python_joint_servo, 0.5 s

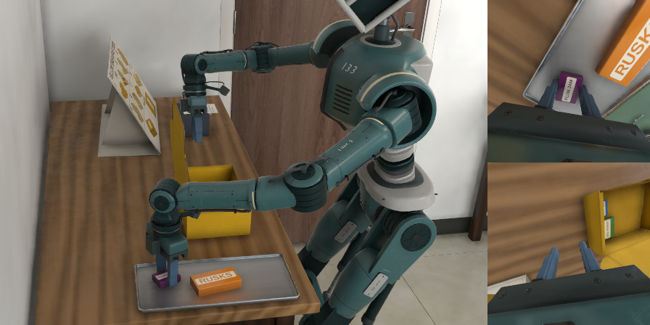R joints 58 50 -57 99 85 -90 39, 465 -209 121, -3 30 -95, -7 95 30, 40. L joints 69 36 -78 56 -104 80 -134, 580 311 20, 0 0 -100, -44 90 0, 40. Torso joints 402. Base. Camera 639 1604 976, -15 -88 -46, -99 15 4
right.servo_j([1.019, 0.867, -1.002, 1.725, 1.490, -1.562, 0.673])
right.gripper.move(0.040)
left.servo_j([1.200, 0.623, -1.362, 0.984, -1.815, 1.397, -2.338])
left.gripper.move(0.040)
torso.move(0.402)
base.move(0.000, 0.000, 0.000)

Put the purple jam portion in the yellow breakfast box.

right.servo_j([1.019, 0.868, -1.002, 1.726, 1.490, -1.562, 0.674])
left.servo_j([1.242, 0.654, -1.354, 1.048, -1.803, 1.455, -2.310])
left.gripper.move(0.037)
